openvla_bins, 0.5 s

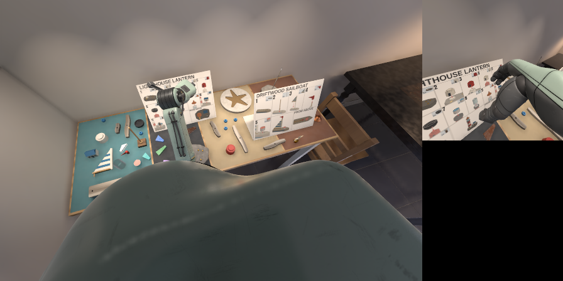R -155 -225 810, -30 11 95, 60 -75 28, 88, tips 20 2 149, 30 109 150, 8 109 150, -13 48 80. Base. Head -32 63. Camera 899, 0 -46 -89

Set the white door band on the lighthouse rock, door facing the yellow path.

28 155 116 148 91 128 158 128 134 128 128 126 128 128 125 128 128 128 126 128 128 128 128 128
